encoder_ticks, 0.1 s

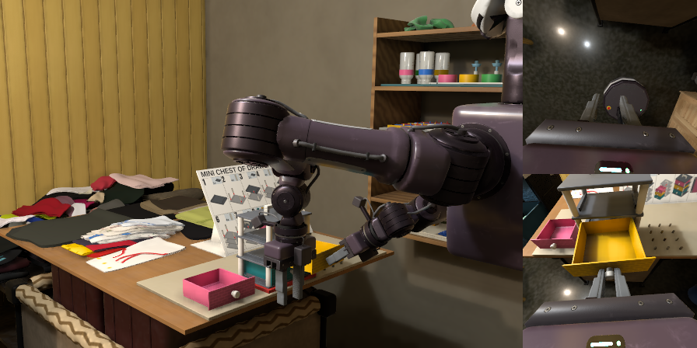R joints 44 44 -78 121 -4 -71 -98, 508 -56 110, 78 10 -62, 11 -99 -1, 16. L joints 108 51 -118 118 -73 4 -25, 411 214 115, 0 0 -100, 0 -100 0, 36. Torso joints 787. Base. Camera -321 1008 554, 71 -69 -17, -70 -72 0
2553,2549,1156,3429,2003,1237,934,16,3280,2631,710,3395,1215,2091,1761,36,787,0,0,2048

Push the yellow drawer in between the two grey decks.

2541,2536,1188,3406,1979,1250,933,0,3280,2631,710,3395,1215,2091,1761,36,787,0,0,2048
